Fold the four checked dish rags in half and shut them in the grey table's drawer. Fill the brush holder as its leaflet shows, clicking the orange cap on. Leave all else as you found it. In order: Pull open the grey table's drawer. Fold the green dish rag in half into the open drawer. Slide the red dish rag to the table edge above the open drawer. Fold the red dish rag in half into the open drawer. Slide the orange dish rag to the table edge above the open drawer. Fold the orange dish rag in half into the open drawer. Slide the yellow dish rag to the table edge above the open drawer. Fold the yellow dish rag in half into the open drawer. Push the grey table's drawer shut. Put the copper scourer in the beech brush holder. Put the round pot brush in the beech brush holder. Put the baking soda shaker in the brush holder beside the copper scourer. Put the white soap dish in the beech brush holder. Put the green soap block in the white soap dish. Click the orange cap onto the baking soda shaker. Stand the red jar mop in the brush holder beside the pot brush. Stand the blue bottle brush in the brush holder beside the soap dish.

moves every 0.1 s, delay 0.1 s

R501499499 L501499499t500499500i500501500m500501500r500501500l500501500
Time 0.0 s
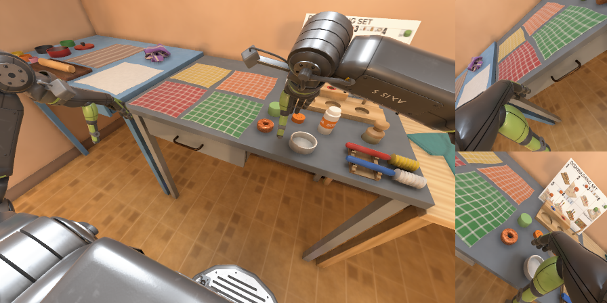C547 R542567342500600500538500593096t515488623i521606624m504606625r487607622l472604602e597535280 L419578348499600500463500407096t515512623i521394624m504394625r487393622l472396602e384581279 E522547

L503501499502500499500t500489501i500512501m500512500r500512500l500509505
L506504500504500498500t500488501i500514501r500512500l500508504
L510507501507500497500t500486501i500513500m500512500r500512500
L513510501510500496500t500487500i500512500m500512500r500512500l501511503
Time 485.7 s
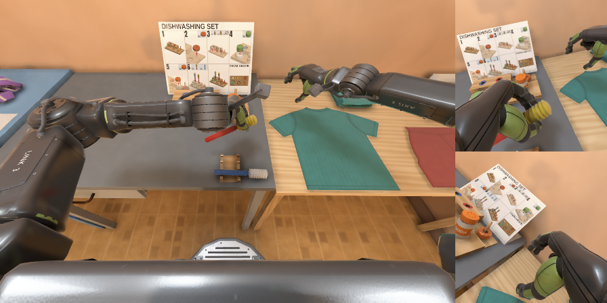C555 R558594387484590540467457584067t515506624i524588626m506587625r490540566l479539560e612546284 L508593347547587515513510401025t516474624i524434626m506434625r490457556l478459551e412563314 E500554

L486485513503497488500
L486485513503497488500
L486486514503497488500
L486487514503497487500
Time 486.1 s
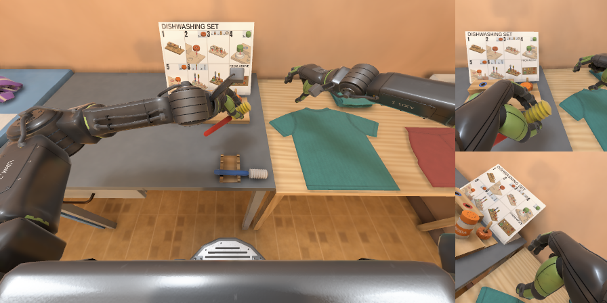C555 R558594387484590540467457584067t515506624i524588626m506587625r490540566l479539560e612546284 L503587353561577520520510403025t516474624i524434626m506434625r490457556l478459551e403566310 E500554

L485488514504497487500e484507488
L485489514504497488500e486505489
L485489515503497488500
L486490516503497487500
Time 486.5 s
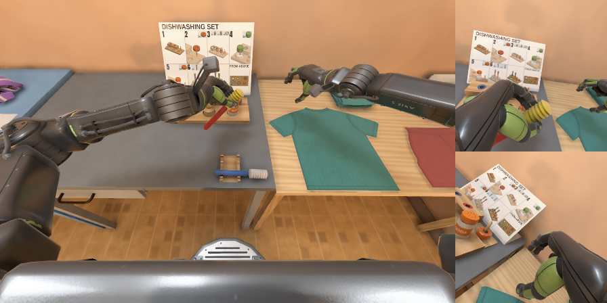C555 R558594387484590540467457584067t515506624i524588626m506587625r490540566l479539560e612546284 L498582360573563527526511404025t516474624i524434626m506434625r490457556l478459551e396569305 E500554

L485490517503496487500
L485490517503496488500
L485490517503497488500
L485491517503497488500
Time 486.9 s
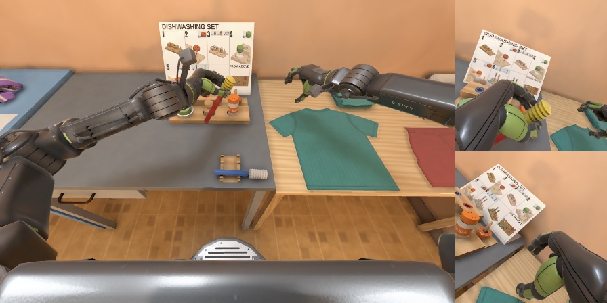C555 R558594387484590540467457584067t515506624i524588626m506587625r490540566l479539560e612546284 L492577368581548533532509406025t516474624i524434626m506434625r490457556l478459551e392574301 E500554

L485492519504497488500t502475492i497515495
L486492519504497487500e500511495
L486494520503497487500
L486495521503497487500
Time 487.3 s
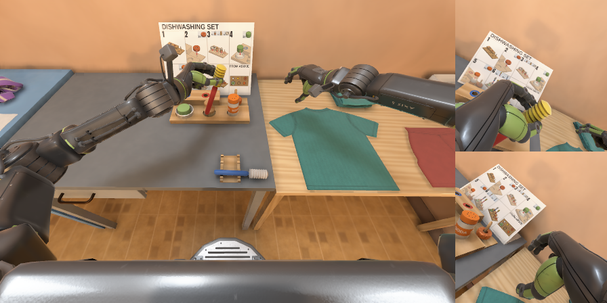C555 R558594387484590540467457584067t515506624i524588626m506587625r490540566l479539560e612546284 L487574377587531538538507408025t515475624i523434626m506434625r490457556l478459551e391578298 E500554

L487496521503497488500
L487497522503497489500
L487498524503497491500
L487499525502497492500
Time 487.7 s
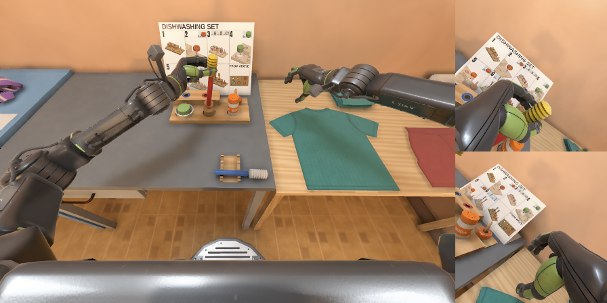C555 R558594387484590540467457584067t515506624i524588626m506587625r490540566l479539560e612546284 L482571387590514542542503409025t515475624i523434626m506434625r490457556l478459551e393584296 E500554

L489499524501498493500e511503506
L490499523501498494500e510501507
L492498519502498495500e510501507
L493499514e509502505
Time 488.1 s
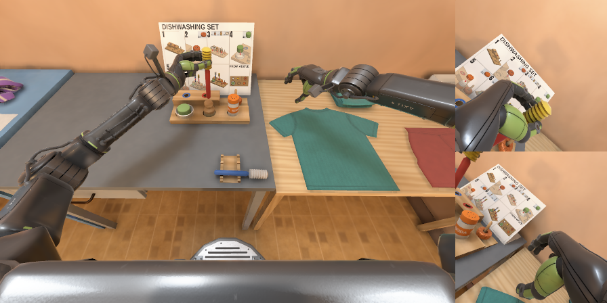C555 R558594387484590540467457584067t515506624i524588626m506587625r490540566l479539560e612546284 L477571398589504545545500411025t515475624i523434626m506434625r490457556l478459551e398587298 E500554

L496498507501500498500e506501503
L498499501500500499500
hold
L499498498500499500500
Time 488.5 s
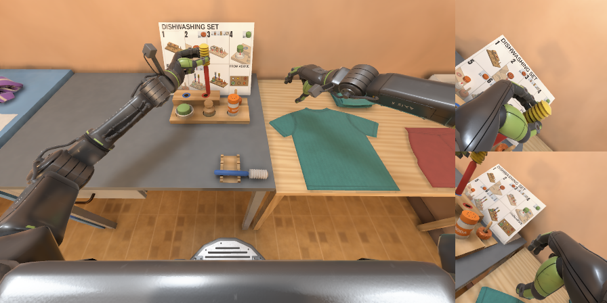C555 R558594387484590540467457584067t515506624i524588626m506587625r490540566l479539560e612546284 L476571402589500545545500411025t515475624i523434626m506434625r490457556l478459551e400587299 E500554

L499499499
hold
L499499500
L498499503
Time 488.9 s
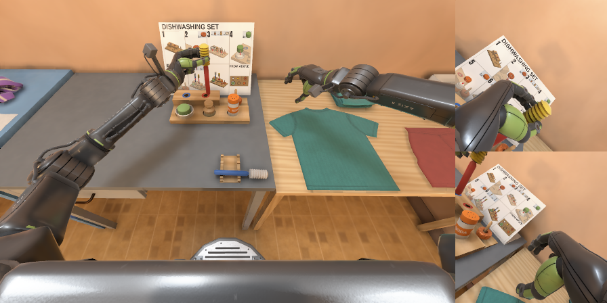C555 R558594387484590540467457584067t515506624i524588626m506587625r490540566l479539560e612546284 L476571402589500546546500411025t515475624i523434626m506434625r490457556l478459551e400587299 E500554

L497499508
L496500512
L494501515
L493503516
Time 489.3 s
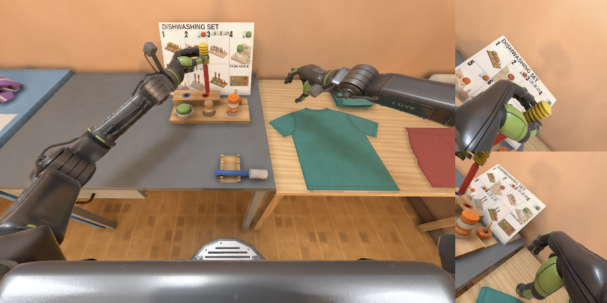C555 R558594387484590540467457584067t515506624i524588626m506587625r490540566l479539560e612546284 L475572406589500546546500411025t515475624i523434626m506434625r490457556l478459551e401586301 E500554

L493504517t501475492
L494506515
L495507514
L495509512
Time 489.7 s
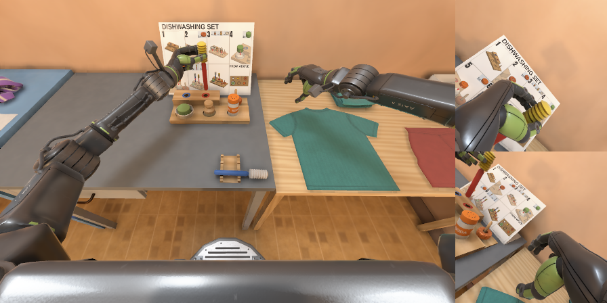C555 R558594387484590540467457584067t515506624i524588626m506587625r490540566l479539560e612546284 L473574413589500546546500411025t514474624i523434626m506434625r490457556l478459551e404583304 E500554

L496510510
L497512508
L498513506
L498512503
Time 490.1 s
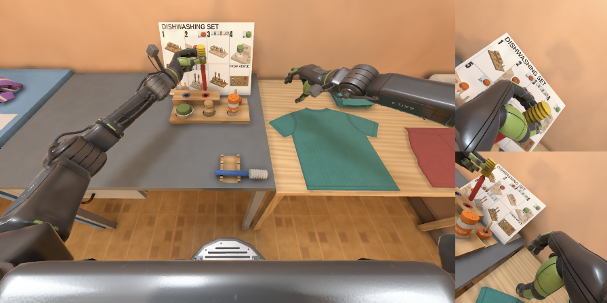C555 R558594387484590540467457584067t515506624i524588626m506587625r490540566l479539560e612546284 L471579418589500546546500411025t514474624i523434626m506434625r490457556l478459551e408583306 E500554

L498508501
L499504500
L499501499
hold
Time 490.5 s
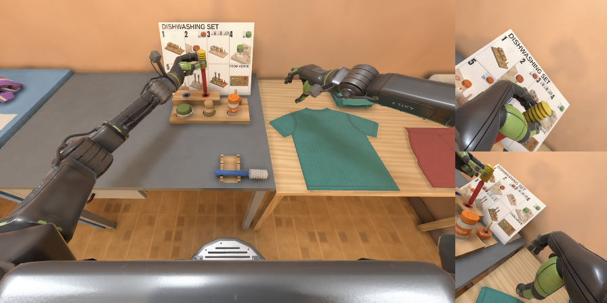C555 R558594387484590540467457584067t515506624i524588626m506587625r490540566l479539560e612546284 L471583420589500546546500411025t514474624i523434626m506434625r490457556l478459551e410585306 E500554

hold
L499500498
L499501497501500499500
L499503496
L499504497
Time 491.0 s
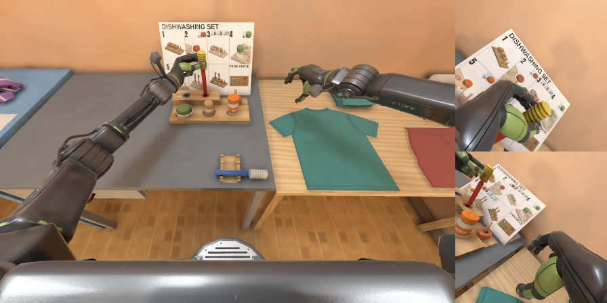C555 R558594387484590540467457584067t515506624i524588626m506587625r490540566l479539560e612546284 L471584420589500546546500411025t514474624i523434626m506434625r490457556l478459551e411586306 E500554

L499504498
L500504498
L500504499
L499504499
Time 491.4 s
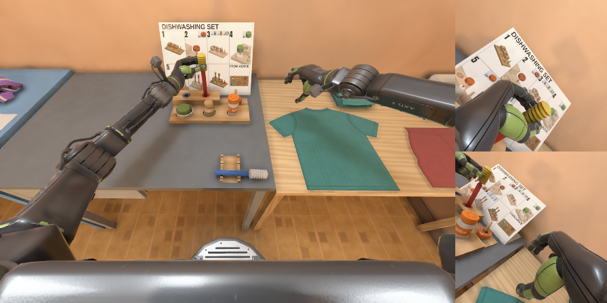C555 R558594387484590540467457584067t515506624i524588626m506587625r490540566l479539560e612546284 L471586419589499546546500411025t514474624i523434626m506434625r490457556l478459551e411587305 E500554

L499504499
L499504498
L500504498
L500505499t503475492
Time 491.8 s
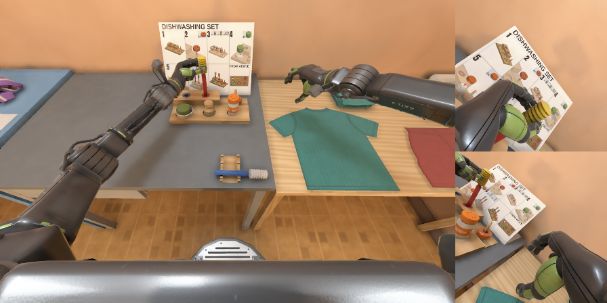C555 R558594387484590540467457584067t515506624i524588626m506587625r490540566l479539560e612546284 L471589419589499546546500411025t514474624i523434626m506434625r490457556l478459551e412589305 E500554

L500505499
L499504499
L499504498
L499504498
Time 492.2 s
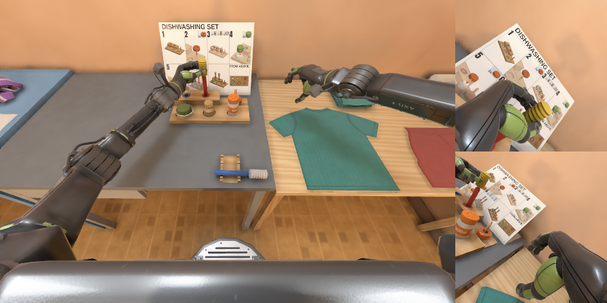C555 R558594387484590540467457584067t515506624i524588626m506587625r490540566l479539560e612546284 L471591419589499546546500411025t514474624i523434626m506434625r490457556l478459551e413590305 E500554

L499504499
L499504499
L499504498
L499504498
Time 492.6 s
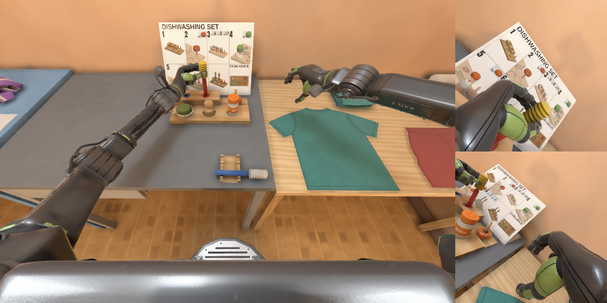C555 R558594387484590540467457584067t515506624i524588626m506587625r490540566l479539560e612546284 L471594419589499546546500411025t514474624i523434626m506434625r490457556l478459551e414591304 E500554

L500504499
L500505499
L499504499
L499504499
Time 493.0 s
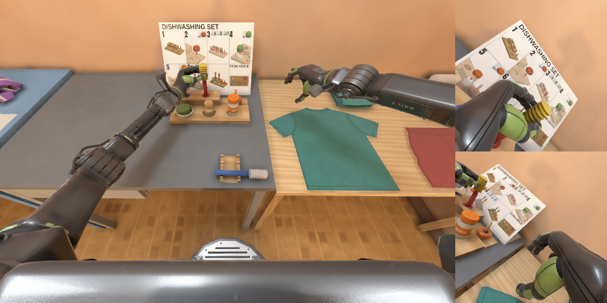C555 R558594387484590540467457584067t515506624i524588626m506587625r490540566l479539560e612546284 L471596419589499546546500411025t514474624i523434626m506434625r490457556l478459551e415592304 E500554

L499503498
hold
L499498499
hold
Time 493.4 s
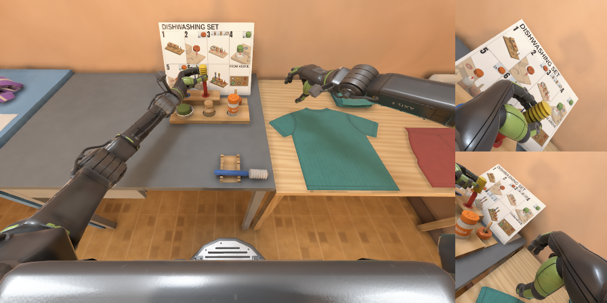C555 R558594387484590540467457584067t515506624i524588626m506587625r490540566l479539560e612546284 L471597419589499546546501411025t515475624i523434626m506434625r490457556l478459551e416592304 E500554

hold
hold
hold
hold
Lt502484496i499509498m500507498
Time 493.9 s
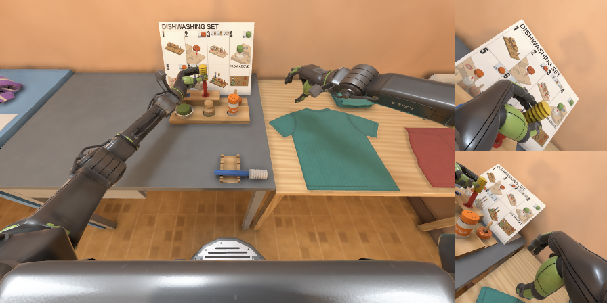C555 R558594387484590540467457584067t515506624i524588626m506587625r490540566l479539560e612546284 L471597419589499546546500411025t515475624i523434626m506434625r490457556l478459551e416592304 E500554

Lt500497500i500501500m500501500
Lt500502500i500498500m500498500
L500499498t500503500i500496500m500496500
Lt500507499i500492499m500492499r500501501l500501501
Lt500511500i500488500m500488500r500501502
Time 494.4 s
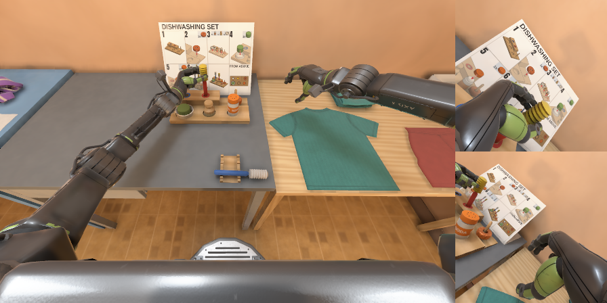C555 R558594387484590540467457584067t515506624i524588626m506587625r490540566l479539560e612546284 L471597419589499546546500411031t515477624i523432626m506432626r490457556l478459551e416592304 E500554

Lt500507500i500491500m500491500r500502506l500501504
Lm500496500r500501504
Ll501501506
Lr500502503l501501504
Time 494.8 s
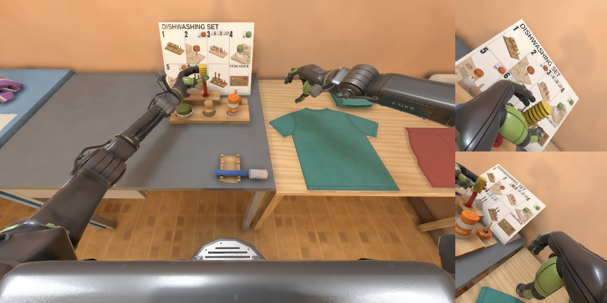C555 R558594387484590540467457584067t515506624i524588626m506587625r490540566l479539560e612546284 L471597419589499546546500411051t515486624i523421626m506421625r490459561l478460554e416592304 E500554

Lr500502503l501501504
Lr500501503
hold
Lr500499501
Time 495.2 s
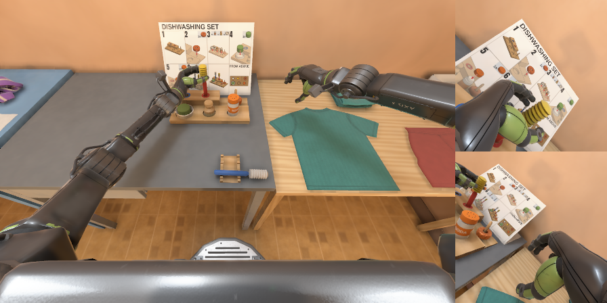C555 R558594387484590540467457584067t515506624i524588626m506587625r490540566l479539560e612546284 L471597419589499546546500411051t515486624i523420626m506421625r490461564l479461559e416592304 E500554

Lr500499501
Lr500499501
L498499498
L495498497
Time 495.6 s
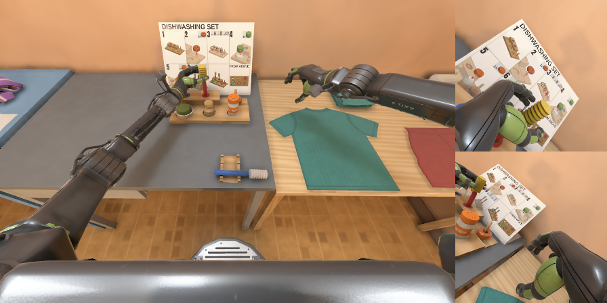C555 R558594387484590540467457584067t515506624i524588626m506587625r490540566l479539560e612546284 L471597419589499546546500411051t515486624i523420626m506421625r490460565l479461560e416592304 E500554

L491498496
L487498494
L486497491
L486497489
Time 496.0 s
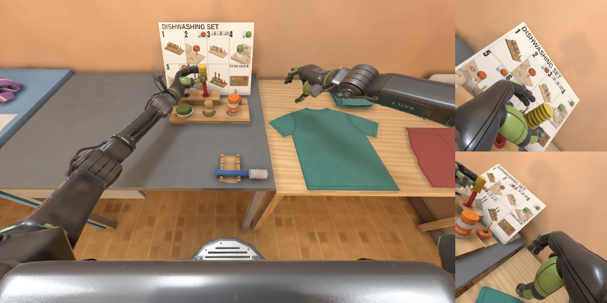C555 R558594387484590540467457584067t515506624i524588626m506587625r490540566l479539560e612546284 L468596418589499546546500411051t515486624i523420626m506421625r490460566l479461560e412592303 E500554

L488496488
L489495487
L491494487
L494496489
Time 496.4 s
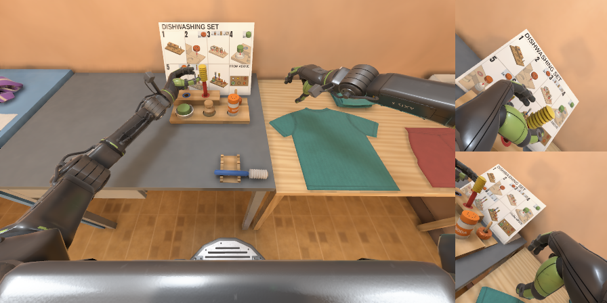C555 R558594387484590540467457584067t515506624i524588626m506587625r490540566l479539560e612546284 L462595414589500546546500411051t515486624i523420626m506421625r490460566l479461560e406593299 E500554

L496496492500501500500
hold
hold
hold
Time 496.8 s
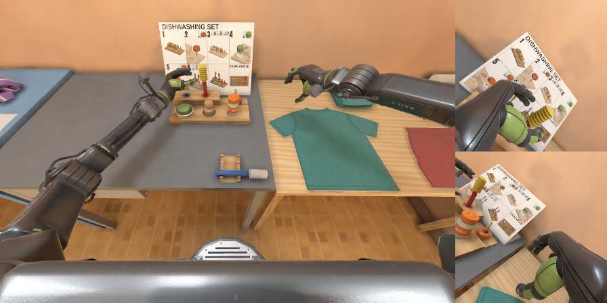C555 R558594387484590540467457584067t515506624i524588626m506587625r490540566l479539560e612546284 L460594411589500545545500411051t515486624i523420626m506421625r490460566l479461560e402593297 E500554

hold
L502497491499500503500t501497500i500502500m500501500
L506495482499501505500t501492499i500504499m500504499r500500499l500499499
L509493473498501507500t500499500i500501500m500501500r500500501l500499500
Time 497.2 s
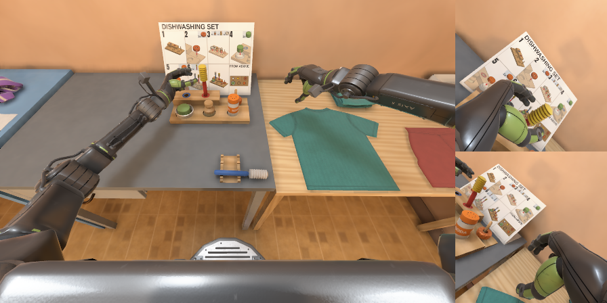C555 R558594387484590540467457584067t515506624i524588626m506587625r490540566l479539560e612546284 L461594408589503545545501411048t515484624i523421626m506421625r490460566l479461560e401593296 E500554

L511492468498502509500r500500501
L514492465498503510500
L516494464497503511500l500501500
L518495464497503512500e481481495
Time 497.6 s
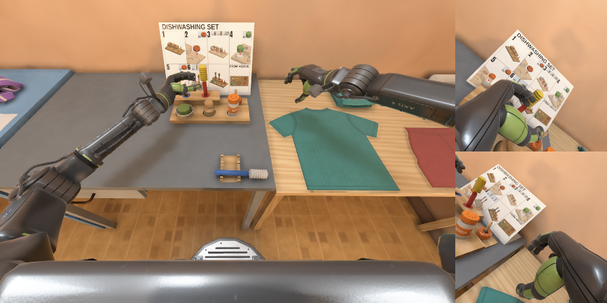C555 R558594387484590540467457584067t515506624i524588626m506587625r490540566l479539560e612546284 L466591395589515543543504410047t515484624i523422626m506422625r490460566l479460560e392592291 E500554

L519496465497504513500e484478499
L519497468497504514500
L521499469496504515500
L521500471496504515500
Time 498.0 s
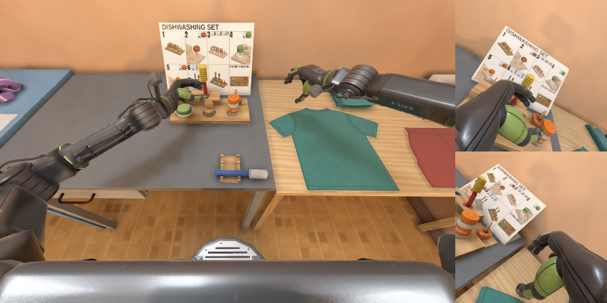C555 R558594387484590540467457584067t515506624i524588626m506587625r490540566l479539560e612546284 L474591381586535538538508408048t515484624i523422626m506422625r490460566l478461560e386585289 E500554

L522501472496504515500
L523502473496505515500
L524502473496505514500
L523503474497504514500
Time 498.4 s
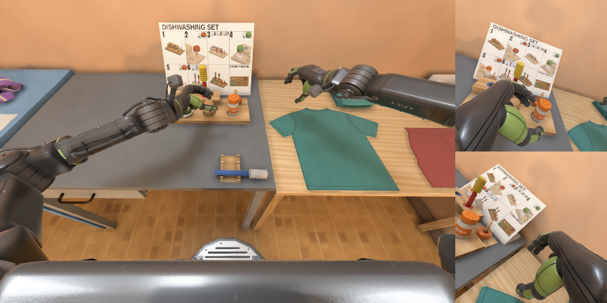C555 R558594388484590540467457584067t515506624i524588626m506587625r490540566l479539560e612546284 L483593369578555530530510405048t515484624i523422626m506422625r490460566l478461560e386579293 E500554

L523504474497504515500e514489518
L522504475496504515500e517487520
L522504476496504515500e520489520
L522505476496504515500e523492520
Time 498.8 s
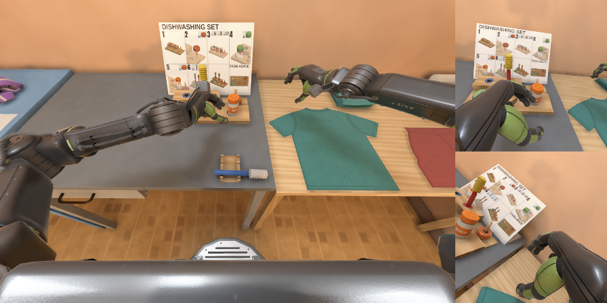C555 R558594387484590540467457584067t515506624i524588626m506587625r490540566l479539560e612546284 L492596358565572523522511403048t515484624i523422626m506422625r490460566l478461560e392574300 E500554

L521505477497503514500e526491520
L521506477496504514500
L520506478496504515500
L519508479496504515500
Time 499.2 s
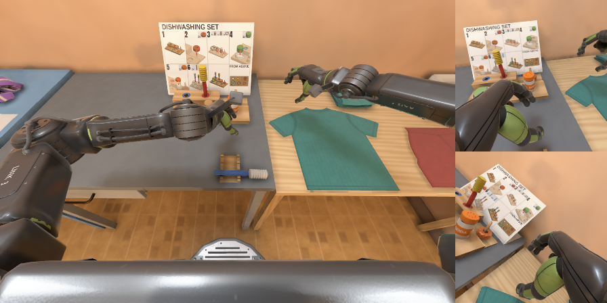C555 R558594387484590540467457584067t515506624i524588626m506587625r490540566l479539560e612546284 L501599348550585516515510402048t515484624i523422626m506422625r490460566l478461560e403570308 E500554

L520509479497504515500
L520510479497503514500
L519511479496503514500
L518513479496504515500
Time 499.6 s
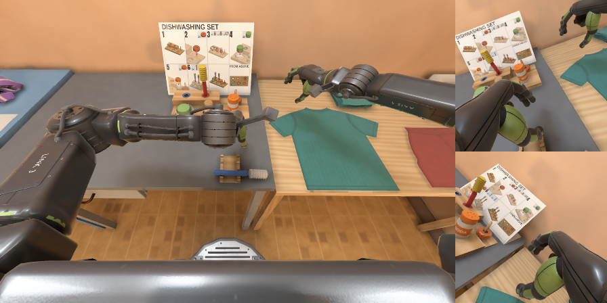C555 R558594387484590540467457584067t515506624i524588626m506587625r490540566l479539560e612546284 L509604338530595510508508401048t515484624i523422626m506422625r490460566l478461560e418568315 E500554

L518514479497504515500
L518515478497504514500e539497505
L516517478496503514500e538497503
L514520478497503512500
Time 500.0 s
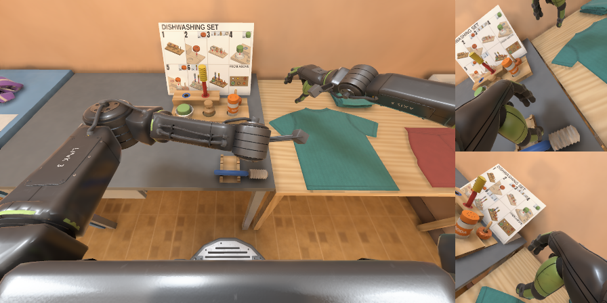C555 R557594387484590540467457584067t515506624i524588626m506587625r490540566l479539560e612546284 L516611329509599504501504400048t515484624i523422626m506422625r490460566l478461560e434567318 E500554

L512521480498502510500
L508519484498502507500
L505515487498502505500
L502508492
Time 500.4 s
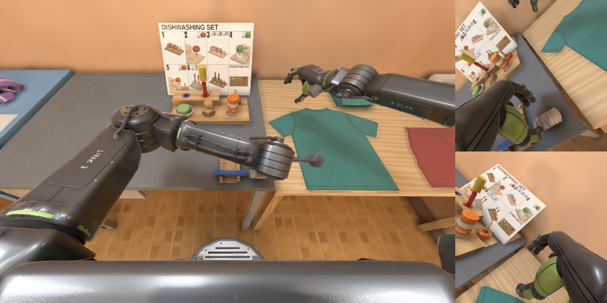C555 R562593386484590540466457583067t515506624i524588626m506587625r490540566l479539560e618545284 L525618320496600501498501400048t515484624i523422626m506422625r490460566l478461560e452567314 E500554

hold
hold
L499501500
L499503500
L499506499
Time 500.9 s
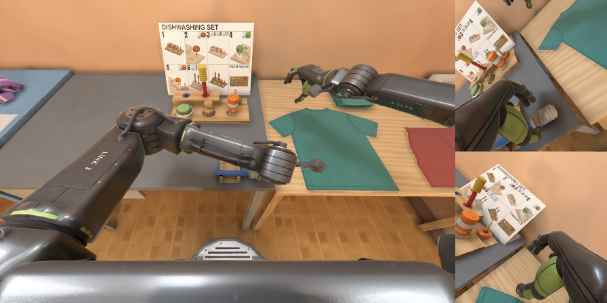C555 R557594388484590540467457584067t515506624i524588626m506587625r490540566l479539560e612546284 L520621320494600500496500400048t515484624i523422626m506422625r490460566l478461560e448570316 E500554

L499508499e500509498
L499508499e500515496
L498508500e499514496
L498508500
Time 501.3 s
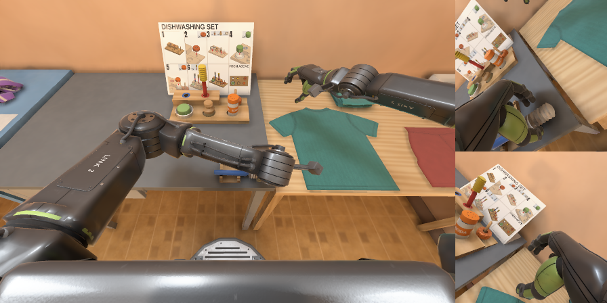C555 R557594388484590540467457584067t515506624i524588626m506587625r490540566l479539560e612546284 L520625320494600500496500400048t515484624i523422626m506422625r490460566l478461560e448574316 E500554

L499509499
L499507499
L499504499e500509497
Le500508497
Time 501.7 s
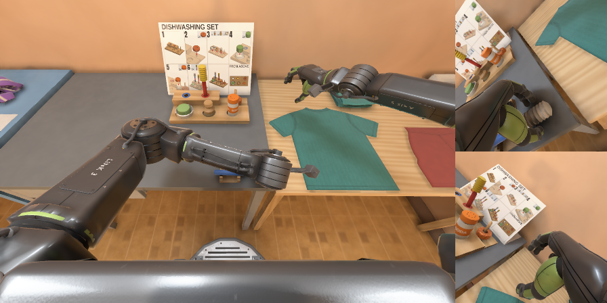C555 R557594388484590540467457584067t515506624i524588626m506587625r490540566l479539560e612546284 L520629320494600500496500400048t515484624i523422626m506422625r490460566l478461560e447577315 E500554

hold
hold
hold
Lt500488500i500513500m500512500
hold
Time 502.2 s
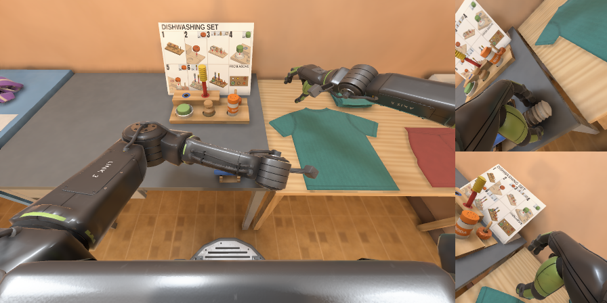C555 R557594388484590540467457584067t515506624i524588626m506587625r490540566l479539560e612546284 L520629321494600500496500400048t515484624i523422626m506422625r490460566l478461560e447579314 E500554

Lt500489500i500514500m500513500
Lt500497500i500502499m500506499
Lt501492498i499505498m500503498r500500499l501500499
Lt502481495i499509497m499506497r500500497l501499497
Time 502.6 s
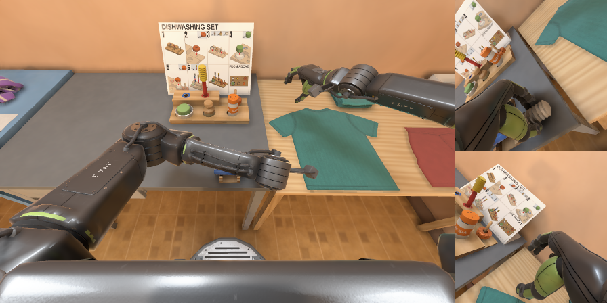C555 R557594388484590540467457584067t515506624i524588626m506587625r490540566l479539560e612546284 L520629321494600500497500400028t515476625i524434626m507434626r490460566l478461560e447579314 E500554

Lt503473491i499513496m499510495
Lt502475491m499511495r500500497l501500497
Lt502475492i498515496m500513495r500500497l500500498
Lr500500497l500500498
